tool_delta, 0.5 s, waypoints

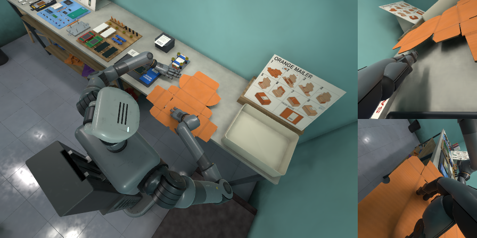R 95 961 476, 22 92 32, -80 -2 60, 96, tips 17 -13 122, 29 106 123, 6 107 125, -18 107 121. L 3 988 825, 30 95 -2, -95 30 9, 28, tips 58 -103 74, 33 -143 97, 6 -153 102, -22 -143 99. Base. Camera 1775, 9 89 44, 100 -10 0

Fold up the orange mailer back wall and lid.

R501498506502501499500t500500500i500499501m500500500r500500500 L526447535505501505499t500500500i500500500m500501500r500497497 B500500500
